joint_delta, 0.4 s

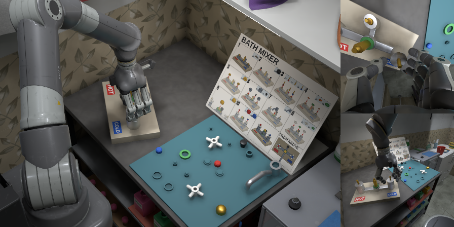R joints -62 48 -35 98 18 55 97, 519 318 117, -1 -6 -100, -16 -98 6, 53, tips 0 -39 175, 30 37 178, 0 38 178, -30 37 178. Torso joints 878. Base. Camera -219 -719 1343, 47 53 -71, 75 -66 0

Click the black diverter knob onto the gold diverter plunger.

R482455474499453554502501t500500500i500500500m500500500r500500500 B500500500
